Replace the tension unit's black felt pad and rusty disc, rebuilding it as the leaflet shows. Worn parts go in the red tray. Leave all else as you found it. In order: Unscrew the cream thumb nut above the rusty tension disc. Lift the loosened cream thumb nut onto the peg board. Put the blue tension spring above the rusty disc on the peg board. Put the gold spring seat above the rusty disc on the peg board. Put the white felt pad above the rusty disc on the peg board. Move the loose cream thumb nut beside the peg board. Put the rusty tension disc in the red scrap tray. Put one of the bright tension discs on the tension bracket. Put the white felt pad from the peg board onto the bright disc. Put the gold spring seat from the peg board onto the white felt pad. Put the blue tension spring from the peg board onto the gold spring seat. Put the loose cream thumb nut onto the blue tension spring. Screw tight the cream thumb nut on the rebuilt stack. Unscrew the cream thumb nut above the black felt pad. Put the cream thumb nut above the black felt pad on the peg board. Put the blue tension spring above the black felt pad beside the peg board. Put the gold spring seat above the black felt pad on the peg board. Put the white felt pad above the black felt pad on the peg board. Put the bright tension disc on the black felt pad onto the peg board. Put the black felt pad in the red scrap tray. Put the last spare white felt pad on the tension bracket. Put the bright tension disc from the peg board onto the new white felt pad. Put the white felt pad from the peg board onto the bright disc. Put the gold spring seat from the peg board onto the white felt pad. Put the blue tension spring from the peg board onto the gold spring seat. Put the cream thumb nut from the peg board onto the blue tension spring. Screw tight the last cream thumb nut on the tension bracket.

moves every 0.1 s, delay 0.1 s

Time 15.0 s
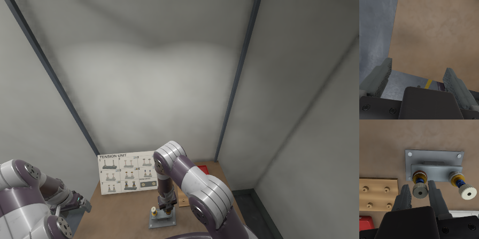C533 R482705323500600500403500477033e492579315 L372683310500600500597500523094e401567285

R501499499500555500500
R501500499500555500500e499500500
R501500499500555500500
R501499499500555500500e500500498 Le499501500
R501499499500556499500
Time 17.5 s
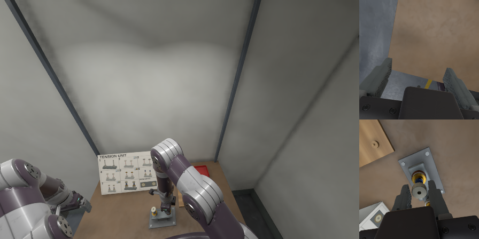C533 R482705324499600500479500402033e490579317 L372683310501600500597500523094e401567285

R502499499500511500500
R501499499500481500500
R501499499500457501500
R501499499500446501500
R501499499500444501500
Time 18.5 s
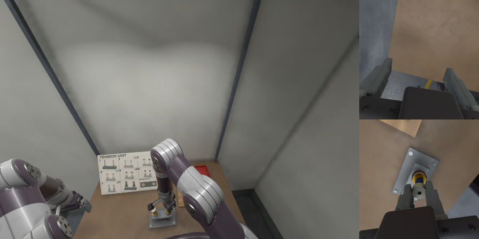C533 R482705323499600501574501432024e490579317 L372683310500600500597500523094e401566285

R501499498499445500500
R501499497500445500500
R502499497499445500500
R502499497499445500500
R502499497499445500500
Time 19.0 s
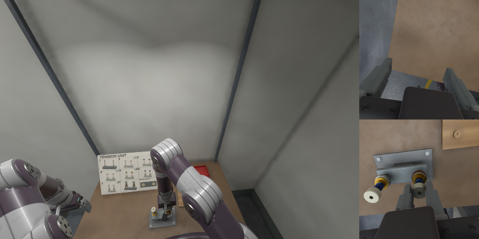C533 R482705323500600500596500528024e489579317 L372683310501600500597500523094e401567285

R502499497499445500500
R502499497499445500500
R502499497499445500500
R502499497499445500500
R503499497499445501500
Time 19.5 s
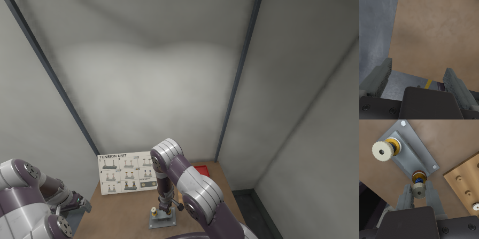C533 R482705323500600500525500597024e490579316 L372683310501600500597500523094e401566285

R503499497499445501500
R503499497499445500500
R503499497499445500500
R503500497500445501500
R503500497499445501500
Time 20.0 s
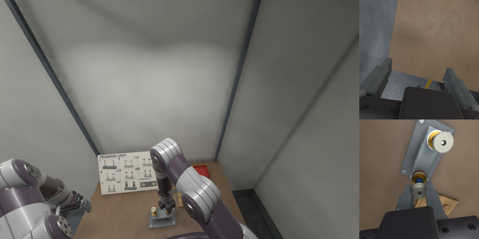C533 R482705323500600500430500571024e489579317 L372683310501600500597500523094e401566285

R503500497499445500500
R503500497500445500500
R503500497500445501500
R503500497499449501500
R502500497499468500500
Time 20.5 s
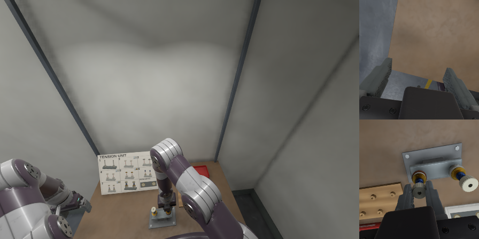C533 R482705324500600500403500476024e489579317 L372683310501600500597500523094e401567285

hold
hold
hold
R502499497500499500515
R502499497500501500509
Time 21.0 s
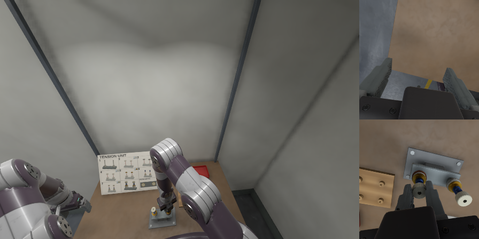C533 R482705323500600500414501450024e489579317 L372683310501600500597500523094e401566285

R502499497500521500500
R503500498500543500500
R503500500500554500500
R502500500500556500500
R502500499500555500500
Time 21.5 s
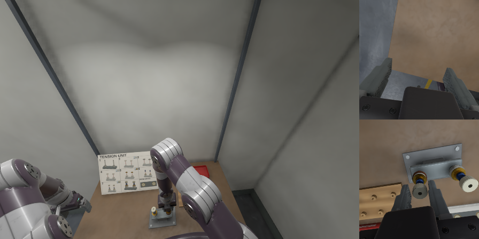C533 R483705324500600500400500497033e490579317 L372683310501600500597500523094e401567285

R501500499500555500500
R501499499500555499500
R502500499500555499500
R502500499500555500500
R502500499500555500500
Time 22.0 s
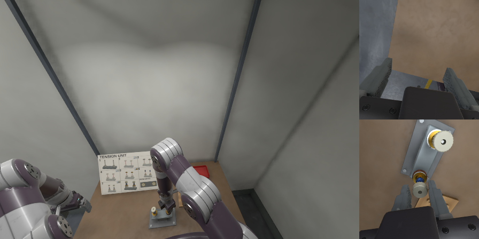C533 R482705324500600500447500585033e490579317 L372683310501600500597500523094e401567285

R502500499500555499500
R502500498500554499500
R502500498501554500500
R502499499501555500500
R502499499500555500500
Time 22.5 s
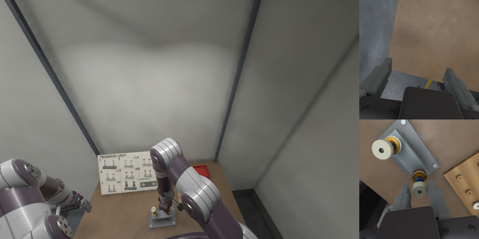C533 R482705323500600500545500589033e489579317 L372683310501600500597500523094e401567285

R501499500500555500500
R501499500500555500500
R501499500500555500500
R501499499500555500500
R501499499501554500500
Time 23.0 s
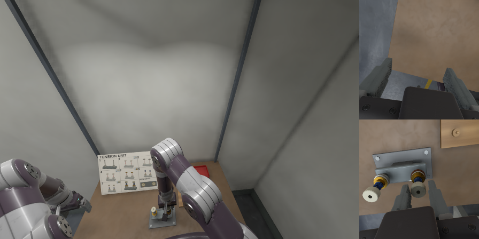C533 R483705323500600500600500507033e490579317 L372683310501600500597500523094e401567285

R501499499501554500500
R501500499500555500500
R501500499500555500500
R502499499501555500500
R502499499501555500500
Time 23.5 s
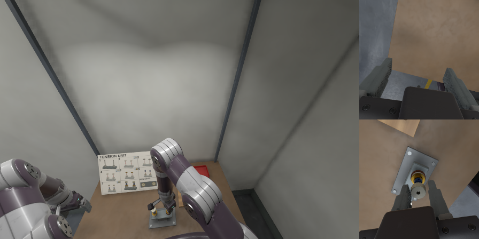C533 R482705323500600500558500418033e490579317 L372683310501600500597500523094e401567285

R501499499501555500500
R502500499500554500500
R502500499500551500483
R502499500500534500500
R501499500501511500500
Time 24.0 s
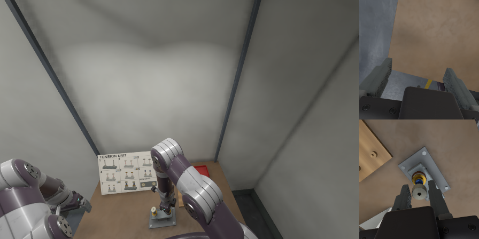C533 R482705323500600500462500408025e490579317 L372683310501600500597500523094e401567285

R501499500501481500500
R501499499500456501500
R501499499500445501500
R500499499499444501500
R500499498499444500500
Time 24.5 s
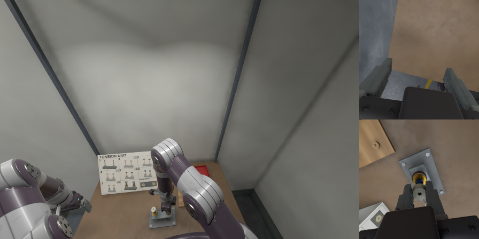C533 R482705323500600500500500400025e490579317 L372683310501600500597500523094e401567285

R500499497499444500500
R500499497499444500500
R501499496499444500500
R501499496499444500500
R501499495499444500500
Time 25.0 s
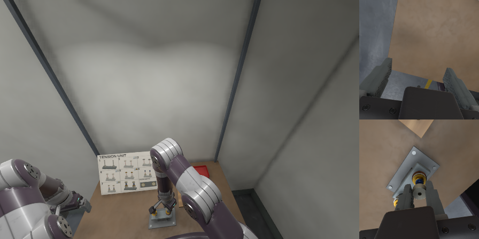C533 R482705324500600501586501449025e489579317 L372683310500600500597500523094e401566285

R502499495499444500500
R502499495498444500500
R503499495498444500500
R503499494498444500500
R504499495498444500500
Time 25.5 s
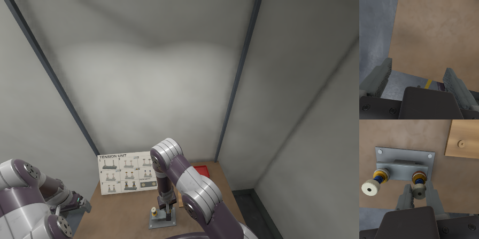C533 R482705324499600501588500547025e490579316 L372683310501600500597499523094e401566284

R504499495498444500500
R504499495499444500500
R505499495499444500500
R505499496499444499500
R505499496499444499500
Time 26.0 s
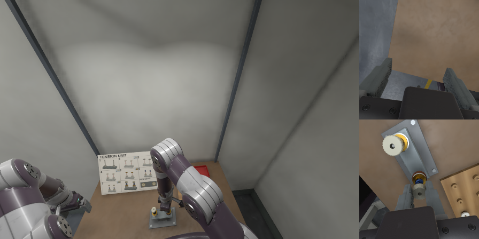C533 R482705323499600501505499600025e490579317 L373683310501600500597499523094e402566285

R505500497499444499500
R505500497499444499500
R505500497499445499500
R505500498499445500500
R505500498499444500500
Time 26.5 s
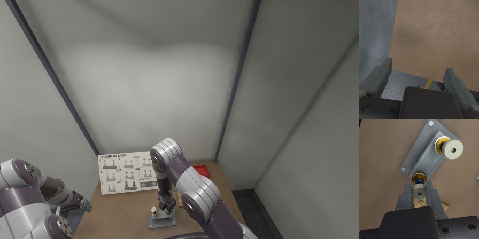C533 R482705323500600500417500556025e490579317 L372683311501600500597500523094e401566285

R504500498500444500500
R504500498500444500500
R504500499500448500500
R503500498500467500500
hold
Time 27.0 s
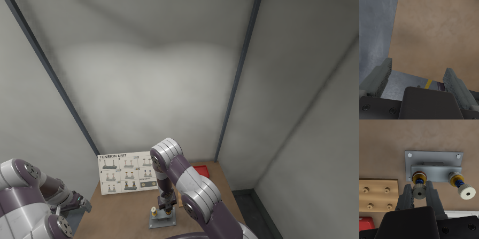C533 R483705323500600500408500460025e490579317 L372683310501600500597500523094e401566285

R502500498500498500500
hold
R502500498500500500514
R502499498500498500508
R502499499500500500500
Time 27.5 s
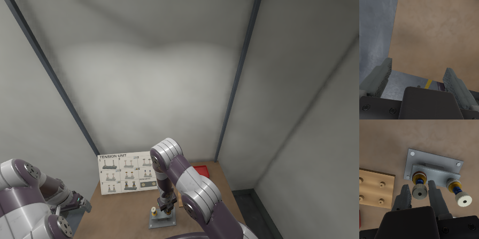C533 R483705323500600500413500450039e489579317 L372683310501600500597500523094e401566285

R502499499500520500500
R502500499500543500500
R502500499500554500500
R502500499501555499500
R501499499501555499500
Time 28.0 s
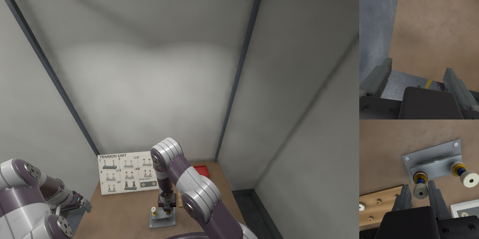C533 R483705323500600500400500508033e490578317 L372683310501600500597500523094e401567285

R501499499500555500500
R501500499500555500500
R502500499500555499500
R502500499500555499500
R502500499500555500500
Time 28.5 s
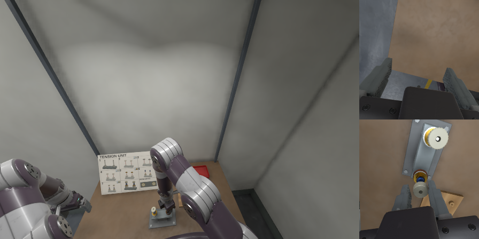C533 R483705323501600500456500590033e489578317 L372683310501600500597500523094e401567285

R502500499501555500500
R502500499501554500500
R502500499500554499500
R502499499500555499500
R502499499501555500500
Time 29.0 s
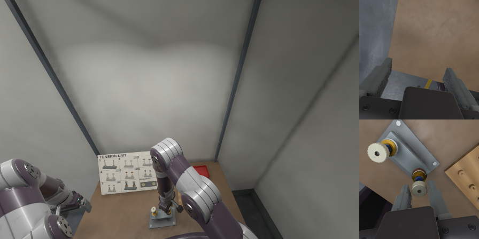C533 R483705323501600499554500584033e490579317 L372683310501600500597500523094e401567285

R501499499501555500500
R501499499500554500500
R501499500500554500500
R501499500501555500500e503500499
R501500499501555500500
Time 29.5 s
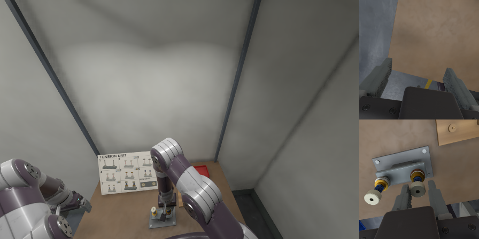C533 R483705323500600500600500498033e490578317 L372683310501600500597500523094e401566285

R501500499500555500500e501500500
R501499499500555500500e501500501
R502499499500555500500e500500501
R502499499501554499500e500500500
R501500499501554499500e500501500
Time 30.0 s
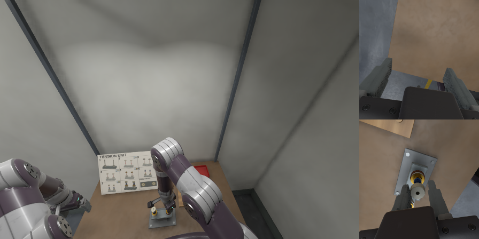C533 R483704323500600499549500413033e490578317 L372682310501600500597500523094e401566285

R501500499500555500500e500501500
R501500499500555500500e501501500
R501499500501551500483e500499500
R501499499501534500500e500500499
R502499499500511500500e507502492
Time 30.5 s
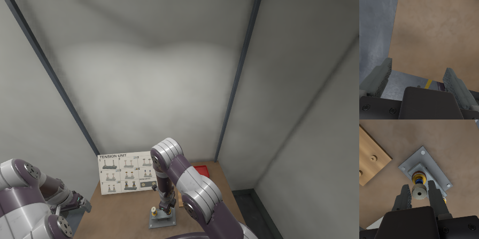C533 R482705323500600500456500410025e490578317 L372683310501600500597500523094e401566285

R502499498500481500500e508502492 Le498499501
R502499498500457500500e504502496
R502499498499445499500e501502498
R501499498499443499500e501501499
R501499497499443499500e501501499
